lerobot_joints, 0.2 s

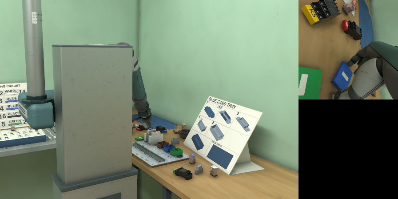R joints 55 79 70 -11 -31, 445 -562 15, -17 -30 -94, 86 -51 0, 43, tips 15 7 124, 15 87 125, 6 44 74. Torso joints 792. Base. Camera -1022 361 556, 84 -52 -19, -52 -85 2
{"j1.pos": 55.2, "j2.pos": 79.3, "j3.pos": 70.0, "j4.pos": -10.8, "j5.pos": -31.4, "grip.pos": 45, "thumb_x.pos": 15.0, "thumb_y.pos": 6.8, "thumb_z.pos": 124.5, "index_x.pos": 14.9, "index_y.pos": 86.9, "index_z.pos": 125.4, "middle_x.pos": 6.3, "middle_y.pos": 43.5, "middle_z.pos": 73.8, "t1.pos": 791.6, "forward.pos": 0.0, "left.pos": 0.0, "turn_left.pos": 0.0}

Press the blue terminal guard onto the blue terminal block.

{"j1.pos": 55.1, "j2.pos": 79.5, "j3.pos": 69.7, "j4.pos": -10.8, "j5.pos": -31.4, "grip.pos": 44, "thumb_x.pos": 15.0, "thumb_y.pos": 9.3, "thumb_z.pos": 124.5, "index_x.pos": 14.9, "index_y.pos": 84.5, "index_z.pos": 125.4, "middle_x.pos": 6.3, "middle_y.pos": 43.7, "middle_z.pos": 73.8, "t1.pos": 791.5, "forward.pos": -0.2, "left.pos": 0.0, "turn_left.pos": 0.0}
